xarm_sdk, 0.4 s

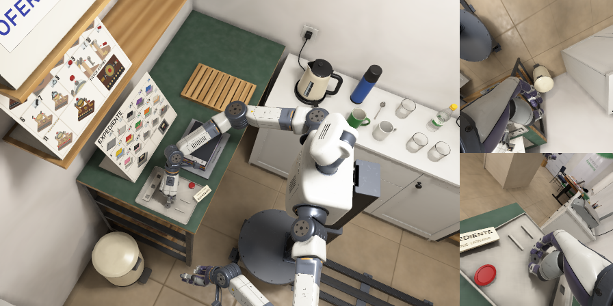R 601 37 21, 0 1 -100, -3 100 1, 16, tips 16 32 124, 24 63 125, 5 63 125, -10 40 61, -21 40 55. L 463 403 160, 95 -3 -31, 31 1 95, 10, tips 15 -34 124, 24 -59 125, 7 -60 125, -10 -40 66, -21 -39 59. Camera 398 645 1703, -1 -46 -89, -98 -17 10
right.set_servo_cartesian([600.7, 37.2, 20.6, 179.4, 0.1, -178.5])
right.set_gripper_position(140)
right.move_thumb(15.7, 31.9, 123.7)
right.move_index(23.9, 62.9, 125.0)
right.move_middle(5.3, 62.6, 124.6)
right.move_ring(-9.6, 39.9, 60.5)
right.move_little(-20.7, 39.8, 55.3)
left.set_servo_cartesian([462.8, 402.8, 159.6, 107.9, 1.1, 88.7])
left.set_gripper_position(88)
left.move_thumb(15.2, -34.4, 124.4)
left.move_index(23.5, -59.1, 125.1)
left.move_middle(6.6, -59.6, 125.1)
left.move_ring(-10.0, -40.3, 65.6)
left.move_little(-21.2, -38.9, 59.3)

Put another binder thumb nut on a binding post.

right.set_servo_cartesian([598.6, 29.1, 48.3, 179.6, 0.0, -173.9])
right.set_gripper_position(18)
right.move_thumb(15.2, 39.6, 121.8)
right.move_index(23.1, 59.8, 123.9)
right.move_middle(6.3, 58.2, 122.9)
right.move_ring(-9.5, 40.8, 57.3)
right.move_little(-20.9, 40.3, 52.6)
left.set_gripper_position(87)
left.move_index(23.5, -58.9, 125.1)
left.move_middle(6.5, -60.4, 125.2)
left.move_ring(-10.1, -40.2, 65.4)
left.move_little(-20.9, -38.9, 59.4)
